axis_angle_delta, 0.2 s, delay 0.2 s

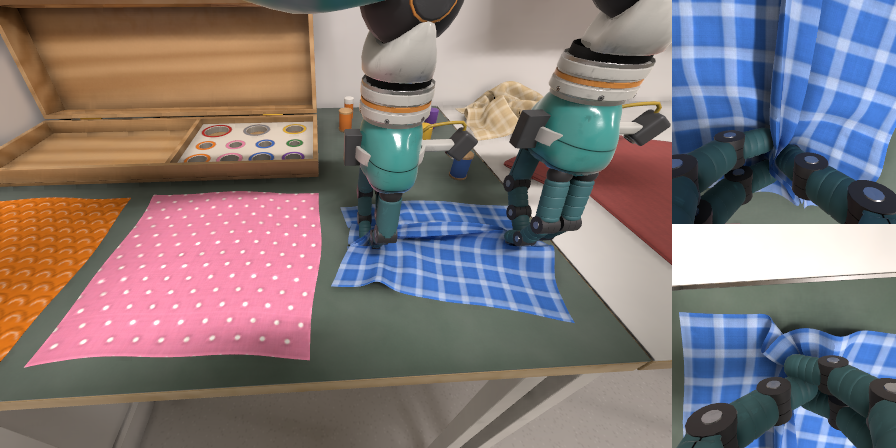R 436 -231 35, 0 -1 -100, -100 0 0, 0, tips 0 12 139, 12 8 142, -12 16 145. L 441 -66 18, 0 1 -100, -100 -1 0, 0, tips 0 3 146, 12 -13 146, -12 -10 147. Base. Head -3 42. Camera 191 -4 264, 74 -4 -67, -5 -100 0

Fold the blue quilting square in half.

right position: 0.1 0.0 -1.6; thumb: 0.0 0.9 -0.7; index: 0.0 -0.5 -0.3; middle: 0.0 -1.3 -0.6
left position: 0.0 0.0 -0.2; rotation: 0.60 0.20 0.78 0.2; thumb: 0.0 -0.7 -0.3; index: 0.0 0.3 -0.1; middle: 0.0 0.7 -0.2
